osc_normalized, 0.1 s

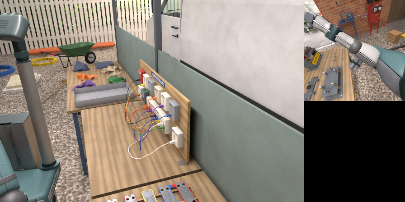R 465 338 300, 8 78 -62, 93 -29 -24, 29, tips 122 2 32, 21 46 119, 5 46 118. Base. Camera 899 539 964, -91 10 -40, 13 99 -4

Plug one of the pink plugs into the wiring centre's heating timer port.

[-0.002, 0.000, 0.001, 0.000, 0.000, 0.000, 0.40, 0.000, 0.000, 0.000, 0.000, 0.000, 0.000, 0.000, 0.000, 0.000, 0.045, 0.000, 0.031]
